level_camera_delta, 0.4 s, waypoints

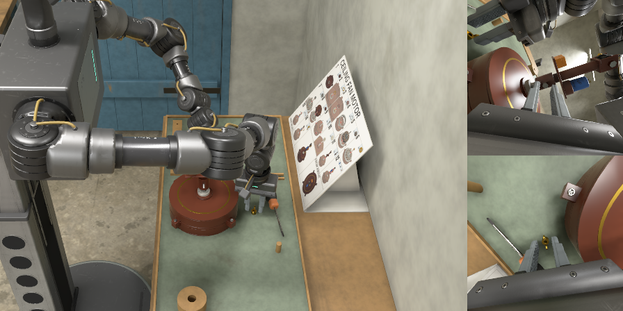R 103 1252 1121, 0 100 0, -98 0 19, 27. L -42 1163 1171, 5 0 -100, -55 -84 -3, 22. Base. Camera 1294, 2 69 73, 100 -4 0

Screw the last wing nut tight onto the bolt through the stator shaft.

R500514500500500500500 L500500489500500499500
